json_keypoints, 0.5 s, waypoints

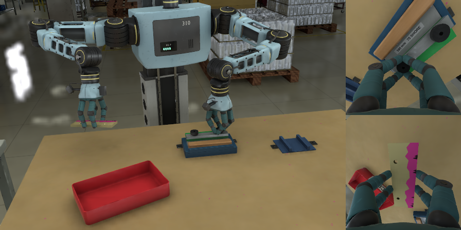R 333 -390 910, 23 -9 -97, -81 53 -24, 43, tips 18 -30 131, 19 30 131, -19 30 131, -19 -30 131. L 429 35 842, 0 -1 -100, -87 -49 0, 0, tips 19 5 131, 19 -8 131, -19 -7 130, -19 7 131. Base. Camera 1438 -458 1412, -87 28 -42, 32 94 -5
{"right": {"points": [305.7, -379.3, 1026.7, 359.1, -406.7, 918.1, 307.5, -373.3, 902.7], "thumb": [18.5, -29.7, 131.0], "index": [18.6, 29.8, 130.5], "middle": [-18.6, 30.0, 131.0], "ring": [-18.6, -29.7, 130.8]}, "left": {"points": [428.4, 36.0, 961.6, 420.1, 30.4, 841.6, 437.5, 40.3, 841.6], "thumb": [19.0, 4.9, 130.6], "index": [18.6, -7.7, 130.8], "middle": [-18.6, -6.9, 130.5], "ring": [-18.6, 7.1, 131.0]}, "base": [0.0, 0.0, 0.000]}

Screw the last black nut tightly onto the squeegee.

{"right": {"points": [306.2, -379.2, 1027.3, 353.3, -402.2, 916.6, 313.0, -376.9, 905.0], "thumb": [18.5, -16.4, 128.5], "index": [18.6, 6.3, 123.7], "middle": [-18.6, 6.3, 124.3], "ring": [-18.6, -7.1, 124.3]}, "left": {"points": [429.5, 36.7, 961.9, 421.6, 41.7, 841.8, 436.9, 28.8, 842.0], "thumb": [18.1, -2.8, 127.3], "index": [18.6, 5.0, 125.4], "middle": [-18.6, 4.6, 125.3], "ring": [-18.6, -5.4, 125.0]}, "base": [0.7, -0.5, 0.000]}
